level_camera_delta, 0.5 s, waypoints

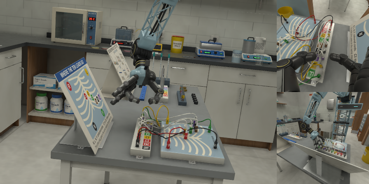R 59 377 1371, 10 65 -75, -99 0 -14, 34, tips 0 -30 158, 30 124 157, 0 28 160, -30 125 157. Camera 1298, 2 24 97, 100 -9 0

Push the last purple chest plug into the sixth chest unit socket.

R545464493524546504501t500499500i500500499m500500500r500500500
